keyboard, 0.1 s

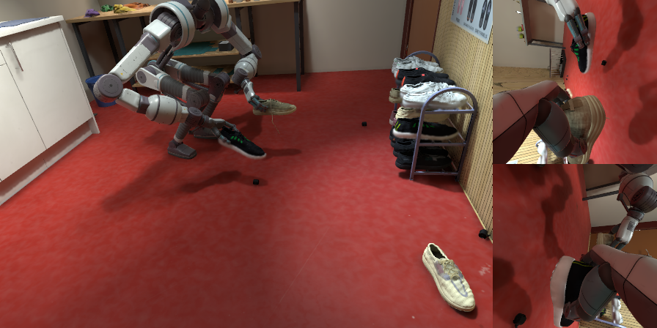R -181 863 1747, 66 67 -35, 47 0 89, 63, tips 21 16 153, 30 101 155, 5 98 155. L 26 786 1984, 76 64 -11, 15 0 99, 61, tips 22 -15 153, 30 -98 155, 6 -94 154. Base. Camera 1109, -6 51 86, 99 11 0

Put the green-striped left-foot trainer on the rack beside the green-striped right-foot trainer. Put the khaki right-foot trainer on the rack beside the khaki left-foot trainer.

R> x15 L> x15 B 6 12 0.3
